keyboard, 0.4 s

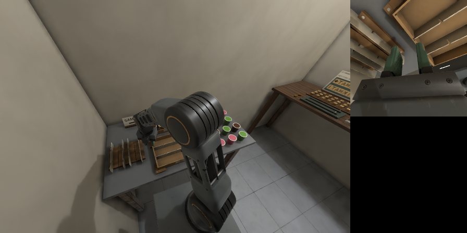R -144 567 377, 0 100 0, 99 0 -10, 30. Camera 662, 0 70 72, 100 0 0

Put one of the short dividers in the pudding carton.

> a46 f3 w2 q16
